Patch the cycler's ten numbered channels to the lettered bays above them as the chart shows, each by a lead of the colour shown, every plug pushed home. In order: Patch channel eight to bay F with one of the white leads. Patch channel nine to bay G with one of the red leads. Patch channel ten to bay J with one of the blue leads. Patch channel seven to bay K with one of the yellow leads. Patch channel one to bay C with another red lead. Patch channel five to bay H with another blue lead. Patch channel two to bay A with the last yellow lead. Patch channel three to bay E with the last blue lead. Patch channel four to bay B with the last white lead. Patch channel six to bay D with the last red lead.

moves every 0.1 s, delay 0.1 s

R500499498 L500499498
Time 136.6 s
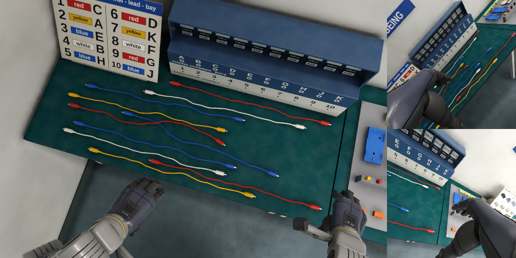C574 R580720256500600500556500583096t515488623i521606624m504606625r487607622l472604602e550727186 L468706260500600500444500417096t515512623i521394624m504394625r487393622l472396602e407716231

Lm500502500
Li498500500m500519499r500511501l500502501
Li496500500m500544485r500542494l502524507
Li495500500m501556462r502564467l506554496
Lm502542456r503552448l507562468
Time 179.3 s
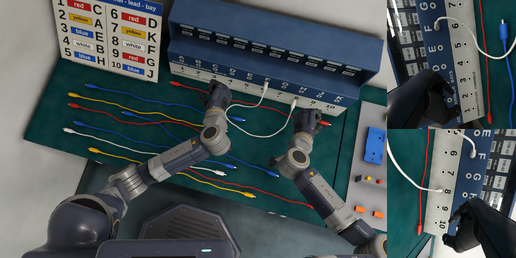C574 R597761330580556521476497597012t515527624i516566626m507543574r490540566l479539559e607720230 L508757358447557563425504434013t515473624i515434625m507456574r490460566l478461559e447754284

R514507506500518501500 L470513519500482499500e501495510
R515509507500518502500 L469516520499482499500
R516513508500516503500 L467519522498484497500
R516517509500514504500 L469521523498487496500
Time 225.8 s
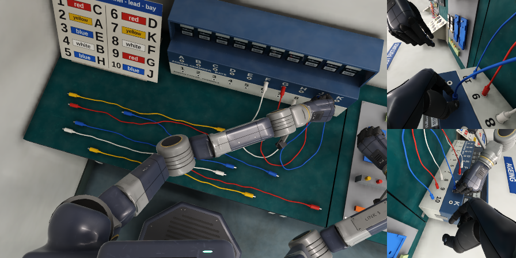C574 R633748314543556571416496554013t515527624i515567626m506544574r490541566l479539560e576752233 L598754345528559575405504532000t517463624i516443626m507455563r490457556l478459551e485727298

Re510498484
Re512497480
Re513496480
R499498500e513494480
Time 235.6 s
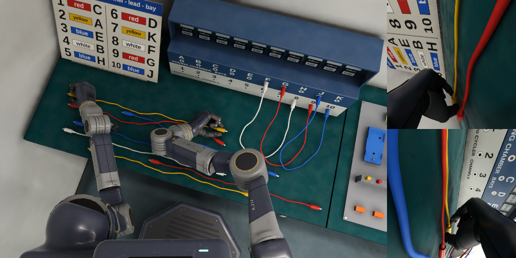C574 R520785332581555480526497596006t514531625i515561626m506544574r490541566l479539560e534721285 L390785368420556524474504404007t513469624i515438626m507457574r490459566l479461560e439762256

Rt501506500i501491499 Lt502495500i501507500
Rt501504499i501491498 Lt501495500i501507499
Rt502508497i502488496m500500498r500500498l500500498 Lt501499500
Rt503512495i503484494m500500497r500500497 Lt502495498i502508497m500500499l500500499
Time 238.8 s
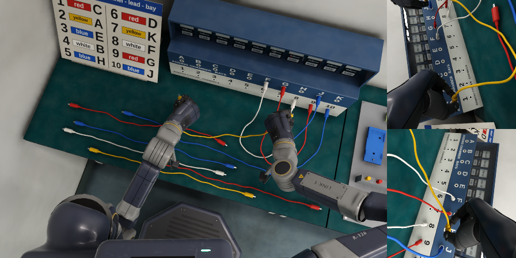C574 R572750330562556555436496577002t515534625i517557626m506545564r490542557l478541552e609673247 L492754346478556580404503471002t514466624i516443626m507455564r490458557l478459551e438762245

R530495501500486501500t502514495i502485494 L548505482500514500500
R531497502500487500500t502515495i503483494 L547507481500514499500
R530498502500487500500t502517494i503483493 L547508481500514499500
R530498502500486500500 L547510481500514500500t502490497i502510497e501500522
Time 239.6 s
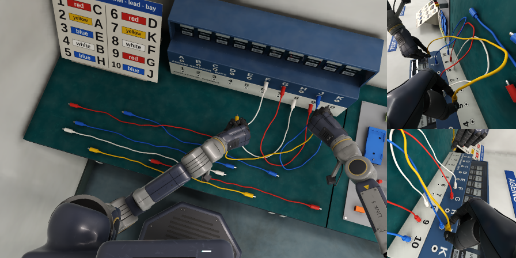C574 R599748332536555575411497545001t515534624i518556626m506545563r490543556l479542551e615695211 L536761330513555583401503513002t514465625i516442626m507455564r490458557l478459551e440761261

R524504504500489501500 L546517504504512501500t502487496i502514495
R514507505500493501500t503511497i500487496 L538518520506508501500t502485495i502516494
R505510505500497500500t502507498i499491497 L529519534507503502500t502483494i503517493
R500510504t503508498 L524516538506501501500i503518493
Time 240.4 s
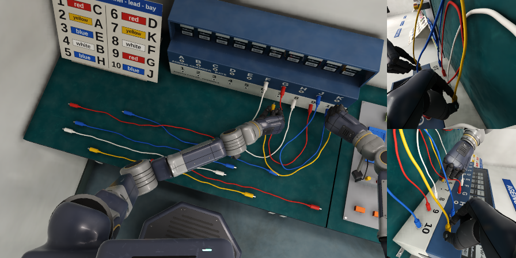C574 R611754336523556580405496530002t516533625i516556626m506545564r490543556l479542551e613708215 L567775346524546585405494530001t514465624i516443626m507455563r490457556l478459551e457751287

Lt503486495i503516494
R499499499 Lt502490497i502511496m500500499
Lt502492498i502509497m499500500
Lm500500501
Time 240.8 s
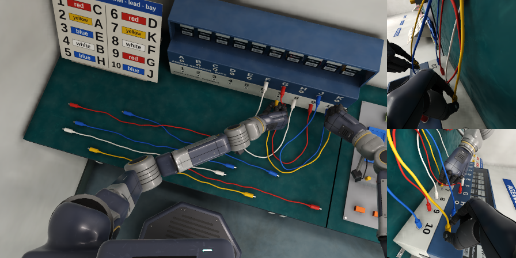C574 R611755336523556580405496530002t516533625i516556626m506545564r490542557l478541552e613709215 L569776349525545586405495530001t514466624i516443626m507455563r490457556l478459551e459749289

Lr499500501
R498499500 Ll500500501
Rt500510497i501492497r499500501 L498500500
hold
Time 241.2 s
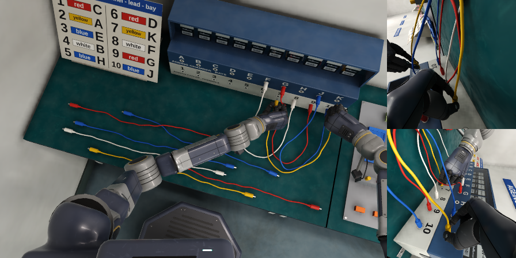C574 R611755336523556580405496530002t516533625i516556626m506545564r490542557l478541552e613709216 L569776349525545586405495530002t515466625i517443626m507455564r490457557l478459551e459749289

R498499499
L499499500
hold
hold
Re498507501
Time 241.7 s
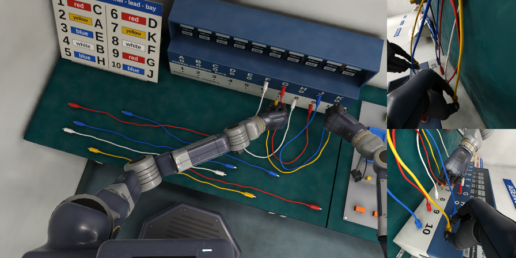C574 R610755336523556580405496530002t515534624i516557626m506545564r489542558l478541552e613709216 L569776349525545586405495530002t515466625i517443626m507455564r489457557l478459552e459749289

Re494518500
Re491525500
Re488529501
Re486530503
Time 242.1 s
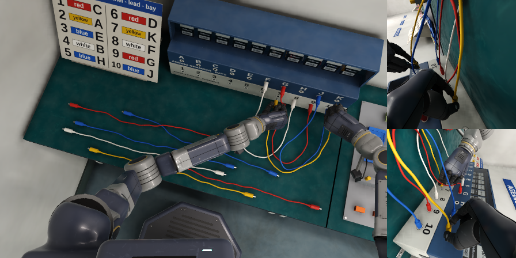C574 R610755336523556580405496530002t515534624i516557626m506545564r489542558l478541552e610715215 L569776349525545586405495530002t515466625i517443626m507455564r489457557l478459552e459749289

Re485528505
Re484527507
Re483527509
Re482526510
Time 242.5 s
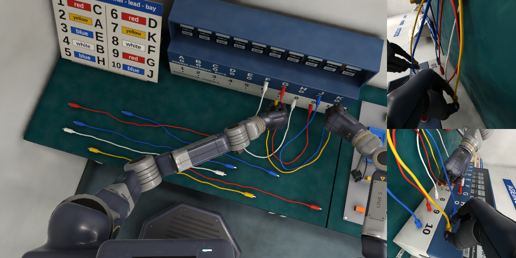C574 R610755336523556580405496530002t515534624i516557626m506545564r489542558l478541552e604728216 L569776349525545586405495530002t515466625i517443626m507455564r489457557l478459552e459749289

Re481524512
Re480521514
Re480519515
Re480518516
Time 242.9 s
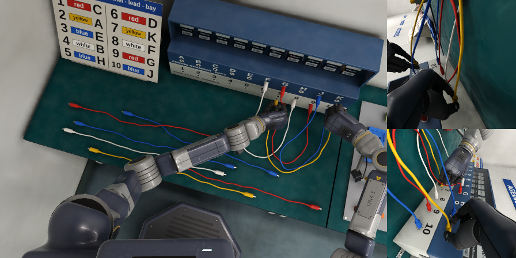C574 R610755336523556580405496530002t515534624i516557626m506545564r489542558l478541552e595739221 L569776349525545586405495530002t515466625i517443626m507455564r489457557l478459552e459749289

Re480516517
R499498500e480513518
Re481511518
Re482509518
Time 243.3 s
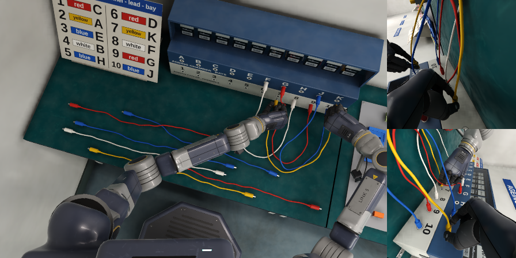C574 R610755336523556580405496530002t515534624i516557626m506545564r489542558l478541552e586746228 L569776349525545586405495530002t515466625i517443626m507455564r489457557l478459552e459749289

Re482508518
Re482506519
Re483504519
R499499499e486503516
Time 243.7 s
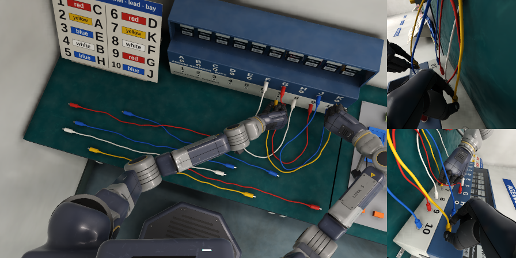C574 R610755336523556580405496530002t515534624i516557626m506545564r489542558l478541552e578750236 L569776349525545586405495530002t515466625i517443626m507455564r489457557l478459552e459749289

Re493501509
R499499499
hold
hold
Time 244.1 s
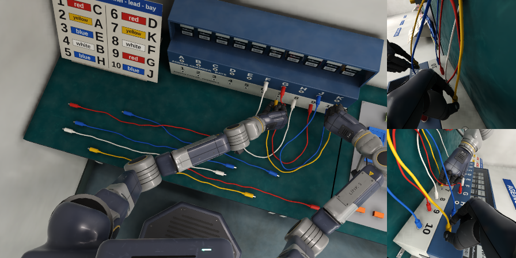C574 R610755336523556580405496530002t515534624i516557626m506545564r489542558l478541552e574751240 L569776349525545586405495530002t515466625i517443626m507455564r489457557l478459552e459749289

hold
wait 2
L500499502t501487496i501513495
L501498504t502486496i502514495r500500499l501500499
L501498504m500500499
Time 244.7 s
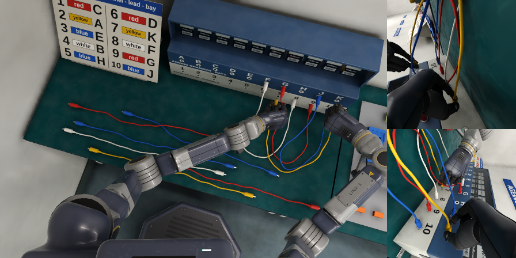C574 R610755336523556580405496530002t515534624i516557626m506545564r489542558l478541552e574751240 L569776350525545586405495530002t514466625i516443626m507455564r489457557l478459552e459749290

L501499504
L500499503500499500500i502514495
L500498502500498500500
L500498503t502483494i502517493
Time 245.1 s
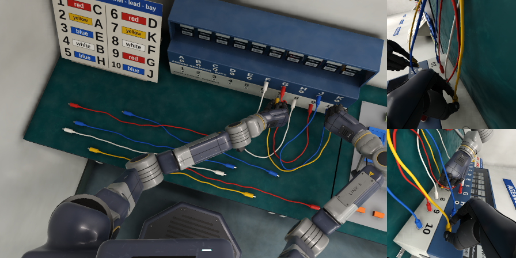C574 R610755336523556580405496530002t515534624i516557626m506545564r489542558l478541552e574751240 L570776351524545586404495529002t515466625i517443626m507455563r490457556l479459551e460748290

Rt500509498 L500498503500498500500t502481493i502520492
L500498504t502478492i503522491
L500498504500498500500t503476490i504525489
Lt503473489i505527487
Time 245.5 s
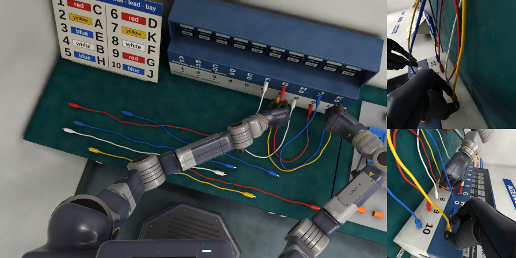C574 R610755336523556580405496530002t514534625i516557626m506545564r489542558l478541552e574751240 L571775352522545587404495527001t515465624i516444626m507455563r490457556l479459551e462748290

Lt503472488i506528486
hold
Lr500500499
hold
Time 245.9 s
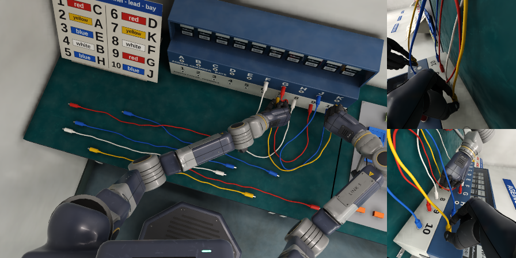C574 R610755336523556580405496530002t514534625i516557626m506545564r489542558l478541552e574751240 L571775352521545587404495526001t515465624i516444626m507455563r490457556l479459551e462748290

Lt503469486i506531484
L498498504t504467484i507533482
L498498505t504466484
L498498507i507534481
L498497508
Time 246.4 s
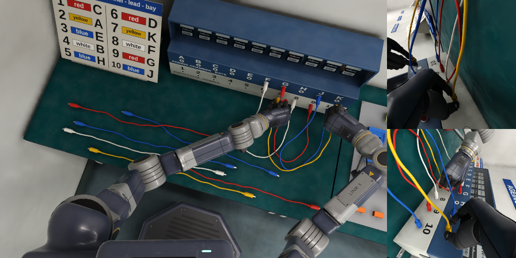C574 R610755336523556580405496530002t514534625i516557626m506545564r489542558l478541552e574751240 L571775352521545587404495527000t515465624i516444626m507455563r490457556l479459551e462748290

L498497509
L498498510
L498498511
L498497512
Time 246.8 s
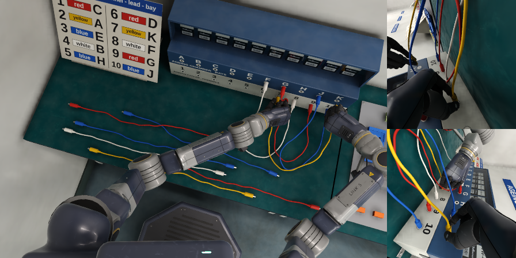C574 R610755336523556580405496530002t514534625i516557626m506545564r489542558l478541552e574751240 L571775353522545586404495527000t516465624i516444626m507455563r490457556l479459551e463747290

L497497512
R499500501
L497498507
L497498504
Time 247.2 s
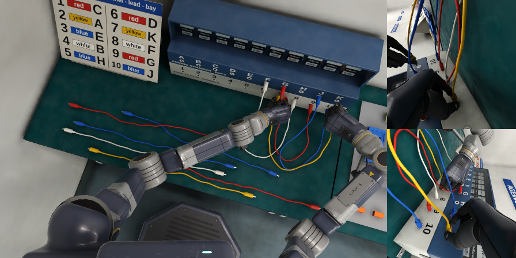C574 R611755336523556580405496530002t514534625i516557626m506545564r489542558l478541552e575751240 L571775354522545586404495527000t516465624i516444626m507455563r490457556l479459551e463747291

hold
hold
hold
hold
R499500502 L498498503l500499500
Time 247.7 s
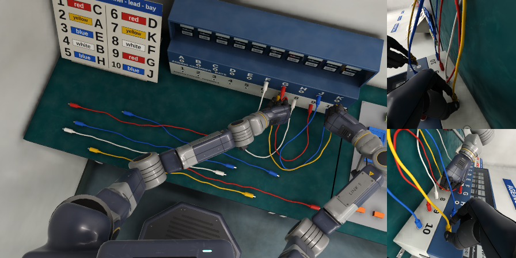C574 R610755336523556580405496530002t514534625i516557626m506545564r489542558l478541552e574751240 L571775354522545587404495527000t516465624i516444626m507455563r490457556l479459551e463747291

R500502504t503512496i502489497r500500499 L498499502t503471487i506529485m500500501r500500501l500500501
R500501504m500500499r500501499l500501499 L498499501t501487495i502511494m500502504r500500503
R500499503i502488496 L499499500t500504499i500494499m500503507r500502508l501502505
R500498503499500500500r500501499 Lt500508500i499490500m499501506r500502506l501502508
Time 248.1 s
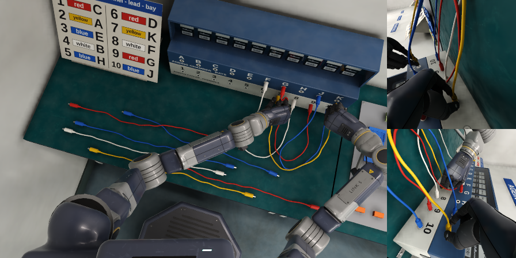C574 R611756338523556580405496530001t515535624i516558627m506545564r490543557l478542552e575750241 L571775354521545587404495526001t515465624i516443625m507456565r490458558l478459552e463747291

R500498502 L498498499t500509500i499489500m499500504l501502508
R500498502499500500500t501512496 L498498498m500500502r500500502l500501506
R500498502498500500500t501514495i502486495 L499499498t500502500i500498500m500500502r500500502l500500504
R500498503t501516495i503483494 L499498499i500501500m500500502r500500502
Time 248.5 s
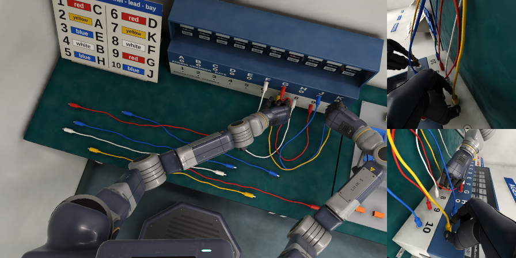C574 R611755339523557579405497530001t515535624i516557626m506545563r490543556l478542551e576749242 L571775353521545587404495526014t515474624i515432625m506457571r490459564l479461560e463748290

R500499503499499500500t501518494i503481493 L499498499m500500502r500500502
R500499502t502520493i504479492 L499499499t500499500
R500499502500500500500t502522491i504476490 Lm500499502
Rt502523491i505475489
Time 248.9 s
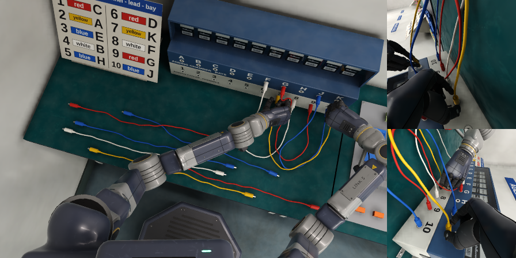C574 R611755339522559578404497529001t515535624i516557626m506545563r490543556l478542551e577748243 L571774353521545587404495526013t515473624i515433625m506458573r490459566l479461562e463748290

Ll500500499
Rt502526489i504472487
R500499502t504531485i507467482
R501499503t504532484i507466482 Ll500500499
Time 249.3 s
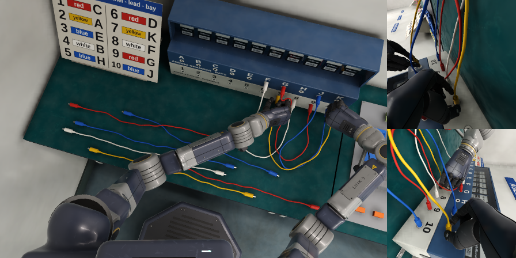C574 R611755339522559578405496529000t515536624i516557626m506545563r490543556l478542551e577748243 L571774353521545587404495526013t515473624i515433625m506457574r490459566l479461561e463748290

R502498504i507466481 Ll500500499
R502498504 Ll500500499
R503498505 Ll500500499
R503499506
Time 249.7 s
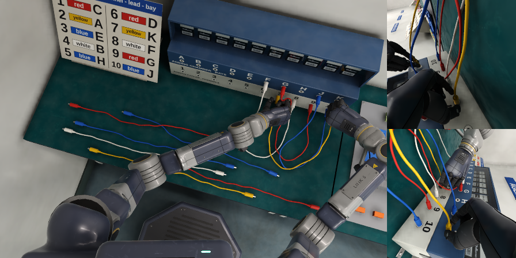C574 R612755340521559578404496529000t515536623i516557626m506545563r490543556l478542551e578747243 L571774353521545587404495526013t515473624i515433625m506457574r490459566l479461560e463748290

R504498507 Ll500500499
R504498508
R504498508
hold
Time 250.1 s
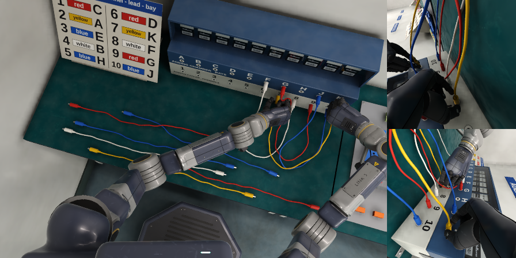C574 R612755341521559578404496529000t515537623i516557626m506545563r490543556l478542551e579746244 L571774353521545587404495526013t515473624i515433625m506457574r490459566l479461559e463748290

R502498503
R501498501
hold
Ll500500501
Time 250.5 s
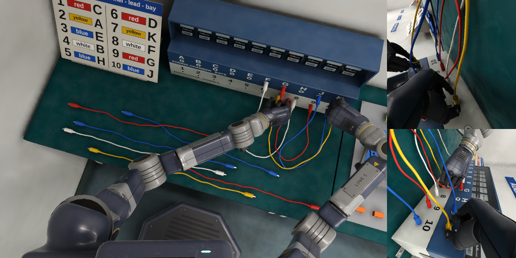C574 R612755341521559578404496529000t515537623i516557626m506545563r490543556l478542551e579747244 L571774353521545587404495526013t515473624i515433625m506457574r490459566l479461559e463748290

hold
Rt503530485i507465481
hold
Re507498495
Re514496489
Re517494486
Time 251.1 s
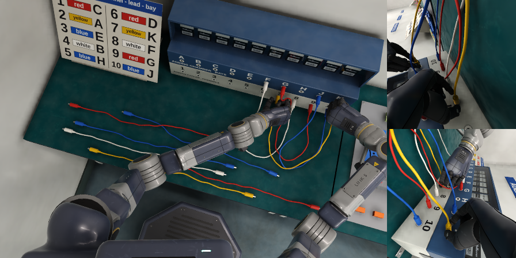C574 R612755341521559578404496529000t515536623i516557626m506545563r490543556l478542551e580747243 L571774353521545587404495526013t515473624i515433625m506457574r490459566l479461560e463748290

Re518492486 Ll501500500
Re518491486
Re518490486
Re519488487
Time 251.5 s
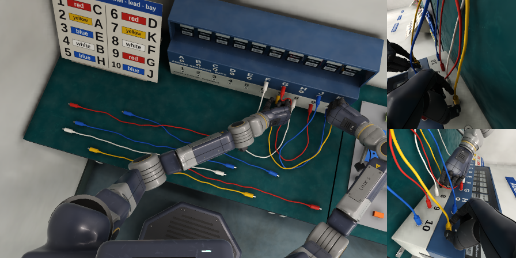C574 R612755341521559578404497529000t515536623i516557626m506545563r490543556l478542551e586744236 L571774353521545587404495526013t515473624i515433625m506457574r490459566l479461560e463748290

Re519486487
Re519485488
Re519483489
Re518482490 Ll499500500
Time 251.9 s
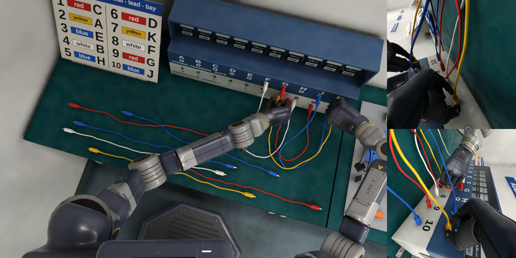C574 R612755341522559578404497529000t515536623i516557626m506545563r490543556l478542551e594739230 L571774353521545587404495526013t515473624i515433625m506457574r490459566l479461560e463748290

Re518480491
Re517479492
Re516478494
R501498502e516477495
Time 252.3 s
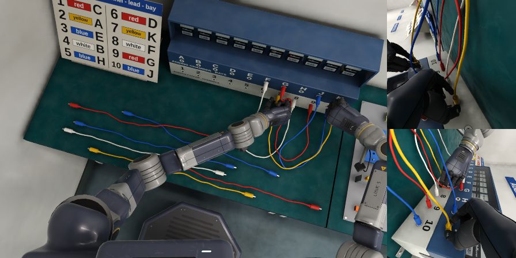C574 R612755341522559578404497529000t515536623i516557626m506545563r490543556l478542551e601731225 L571774353521545587404495526013t515473624i515433625m506457574r490459566l478461560e463748290

Re515476497
Re513475498
Re512475500 Ll501499500
Re511475501
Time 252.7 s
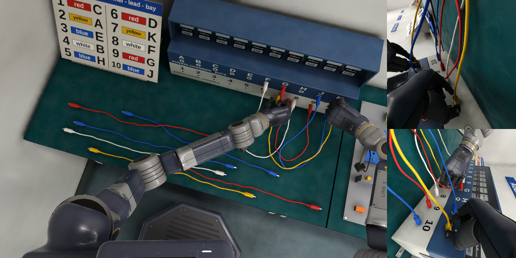C574 R612755341522559578404497529000t515536623i516557626m506545563r490543556l478542551e608721222 L571774353521545587404495526013t515473624i515433625m506457574r490459566l478461560e463748290

Re510475502
Re509475505
Re507476505 Ll500500501
Re506476507
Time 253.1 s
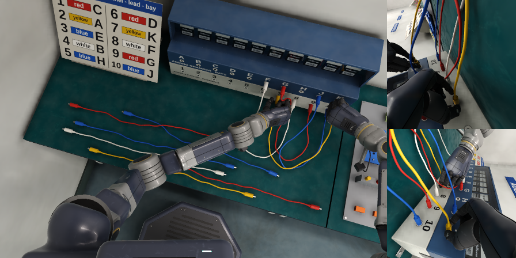C574 R612755341522559578404497529000t515536623i516557626m506545563r490543556l478542551e612710222 L571775353521545587404495526013t515473624i515433625m506457574r490459566l479460559e463748290

Re505477508
Re504478509 Ll500501500
Re502480508
Rt501518494i503479492e501484507
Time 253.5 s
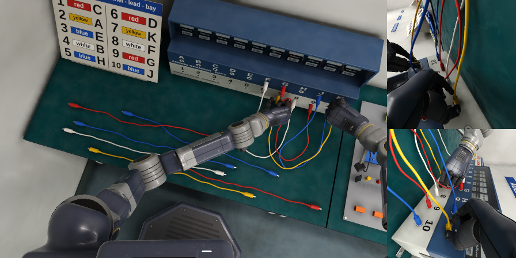C574 R612755341521559578404496529000t515536623i516557626m506545563r490543556l478542551e615700224 L571774353521545587404495526013t515473624i515433625m506457574r490459566l479461560e462748290

R500498501t500502500i500498500
R499498500t500499500i500501500 L498499499
R499498499t500498499i499502499 L498498498
R498498498t500497499i500503499 L498498496
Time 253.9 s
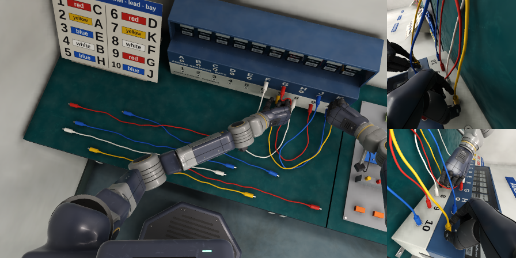C574 R612755341522559578404497529002t515535624i516559627m506545563r490543556l478542551e615696225 L571774353521545587404495526013t515473624i515433625m506457574r490459566l479461560e462748290

R497496496t500493500i499508499m500500502r500499502l500499501 L496496492
R496493492500501500500t500492501i499509499m500498504r500498503l501498503 L494492486
R495491488t500495501i499506500m500497506r500498507l501498506 L491487478499499499500
R495490486501503500500t500499501i499501500m500500505r500500504l500499504 L488481472497498498500
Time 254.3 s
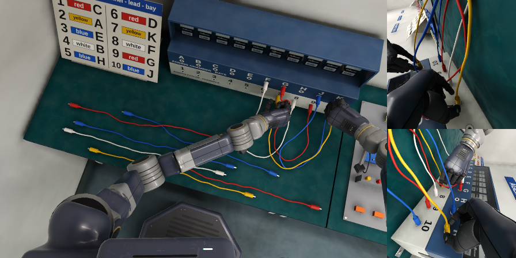C574 R612754339523559578405497530011t515529624i516566626m506545565r490542558l478541552e615694223 L570773350521545587404495526013t515473624i515433625m506457574r490459566l479461560e461749288

R494488487501505500500i500499500m500500504r500500503l500500502 L485474469495496498500
R492488489501508499500m500500503r500500502l500500502 L479470471494493498500
R487490491501512499500m500499503 L470470476493490497500
R481493492501515499500i500499500m500500502r500500502 L461474483494487497500
